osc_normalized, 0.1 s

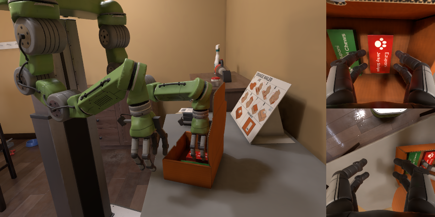R 455 -211 934, 11 10 -99, 5 99 10, 60, tips 19 -38 147, 18 38 146, -18 38 146, -18 -38 147. L 536 44 834, 1 0 -100, 1 100 0, 66, tips 18 41 147, 18 -41 146, -18 -41 146, -18 41 147. Base. Camera 722 -707 1255, -40 87 -29, 92 39 -7

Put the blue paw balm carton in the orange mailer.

[0.000, 0.000, 0.000, 0.000, 0.000, 0.000, 0.05, 0.000, 0.000, 0.000, 0.000, 0.000, 0.000, 0.000, 0.000, 0.000, 0.000, 0.000, 0.000, -0.004, -0.001, 0.199, 0.000, 0.000, 0.000, -0.05, 0.000, 0.000, 0.000, 0.000, 0.000, 0.000, 0.000, 0.000, 0.000, 0.000, 0.000, 0.000, 0.000, 0.000, 0.000]
